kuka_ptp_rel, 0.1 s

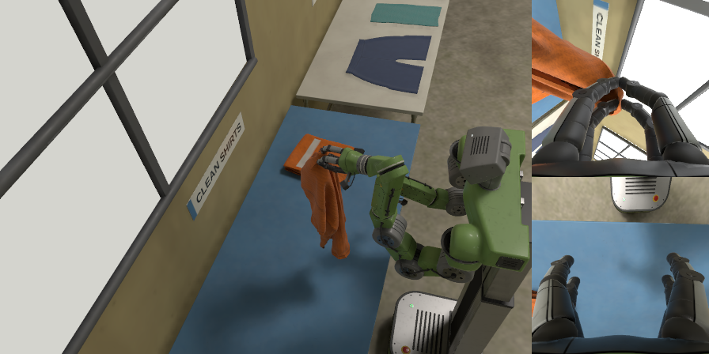R joints -8 -59 96 81 105 165 22, 353 -161 1018, 0 0 -100, 0 100 0, 126, tips 18 -74 147, 18 74 147, -18 74 147, -18 -74 147. L joints -9 54 81 48 130 150 -41, 547 80 1622, 88 -32 -34, 42 21 88, 0, tips 18 3 146, 18 -6 148, -18 -7 145, -18 6 145. Torso joints 769. Base. Camera 280 1030 2710, 30 -58 -76, -94 -31 -13

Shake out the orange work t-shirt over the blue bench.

R: PTP_REL {A1 -0.08, A2 0.94, A3 -1.88, A4 0.85, A5 0.42, A6 -0.47, A7 0.52}
L: PTP_REL {A1 0.26, A2 1.38, A3 5.50, A4 -10.02, A5 5.44, A6 -6.83, A7 4.77}
SET_torso({t1 5.1})
